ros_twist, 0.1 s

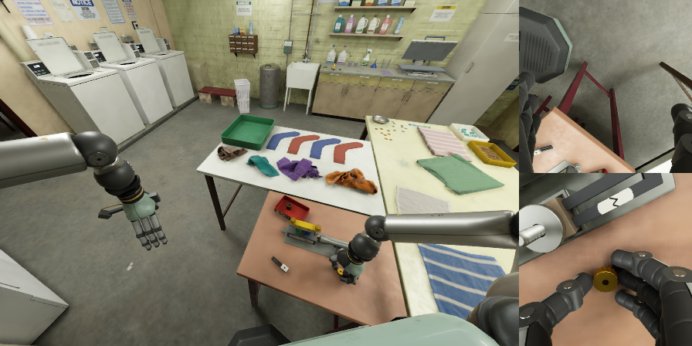R 320 -382 878, -1 0 -100, -77 -64 0, 23, tips 0 -21 145, 23 14 146, 0 20 147, -23 16 146. L 497 283 1133, 1 0 -100, 97 26 1, 126, tips 0 76 145, 23 -74 147, 0 -74 147, -23 -74 147. Base. Camera 137 -14 1656, 72 -12 -69, -16 -99 0

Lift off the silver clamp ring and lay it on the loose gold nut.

right_twist: {linear: {x: 0.000, y: -0.001, z: 0.121}, angular: {x: 0.00, y: 0.00, z: 0.00}}
right_gripper: {position: 0.036}
right_thumb: {thumb_x: 0.000, thumb_y: -0.025, thumb_z: 0.000}
right_index: {index_x: 0.000, index_y: 0.060, index_z: 0.010}
right_middle: {middle_x: 0.000, middle_y: 0.024, middle_z: 0.000}
right_ring: {ring_x: 0.000, ring_y: 0.036, ring_z: 0.010}
left_twist: {linear: {x: 0.000, y: 0.000, z: 0.000}, angular: {x: 0.00, y: 0.00, z: 0.00}}
left_gripper: {position: 0.126}
left_thumb: {thumb_x: 0.000, thumb_y: 0.000, thumb_z: 0.000}
left_index: {index_x: 0.000, index_y: 0.000, index_z: 0.000}
left_middle: {middle_x: 0.000, middle_y: 0.000, middle_z: 0.000}
left_ring: {ring_x: 0.000, ring_y: 0.000, ring_z: 0.000}
cmd_vel: {linear: {x: 0.000, y: 0.000}, angular: {z: 0.00}}
